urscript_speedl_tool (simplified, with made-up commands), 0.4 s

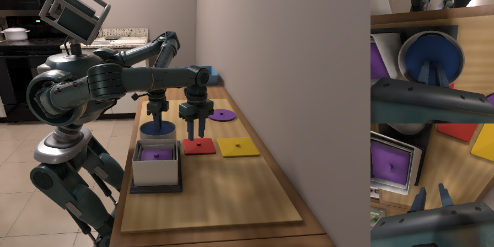R 36 441 859, 0 100 0, 84 0 55, 32. L -113 492 1033, 0 100 0, 22 0 98, 16. Base. Camera 625, 0 42 91, 100 0 0

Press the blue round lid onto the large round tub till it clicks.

right: speedl(in_tool([0.000, 0.000, 0.000, 0.00, 0.00, 0.00]), a=5)
right: rq_move(180)
left: speedl(in_tool([0.001, -0.001, 0.000, 0.00, 0.00, 0.00]), a=5)
left: rq_move(187)
set_base([0.000, 0.000, 0.000])
